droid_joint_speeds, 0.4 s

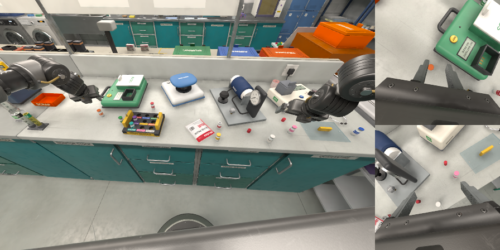R joints 118 71 -114 128 -84 -28 -5, 486 -500 177, 52 -30 -80, -50 -87 0, 110. L joints 99 40 -113 67 -52 -11 -46, 748 444 124, 55 15 -82, 27 -96 0, 42. Torso joints 765. Base. Camera 127 -7 578, 65 -6 -76, -10 -100 0

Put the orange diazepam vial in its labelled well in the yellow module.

[0.00, 0.00, 0.00, 0.01, -0.01, 0.00, 0.01, 0.00, -0.09, -0.01, -0.12, -0.05, 0.17, 0.00, 0.01, 0.62, 0.000, 0.000, 0.000, 0.000]
